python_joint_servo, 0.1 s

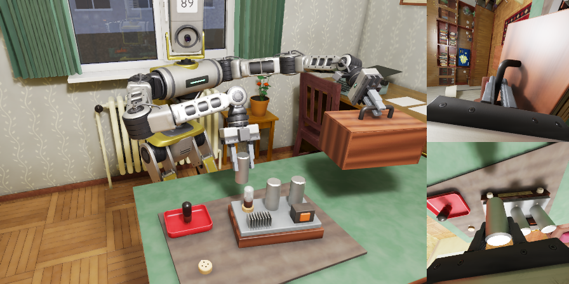R joints 86 34 -77 100 -117 100 -95, 524 -163 169, 38 -17 -91, 41 91 0, 41. L joints 102 26 -92 44 -63 38 -114, 754 156 334, 75 -50 -42, -35 23 -91, 12. Torso joints 364. Base. Camera 1040 -753 641, -66 60 -45, 67 74 0
right.servo_j([1.500, 0.601, -1.343, 1.743, -2.035, 1.743, -1.665])
right.gripper.move(0.041)
left.servo_j([1.772, 0.447, -1.599, 0.771, -1.098, 0.657, -1.992])
left.gripper.move(0.012)
torso.move(0.364)
base.move(0.000, 0.000, 0.000)

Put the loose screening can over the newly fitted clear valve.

right.servo_j([1.572, 0.588, -1.317, 1.604, -1.997, 1.749, -1.795])
right.gripper.move(0.031)
left.servo_j([1.775, 0.451, -1.600, 0.779, -1.100, 0.655, -1.988])
left.gripper.move(0.000)
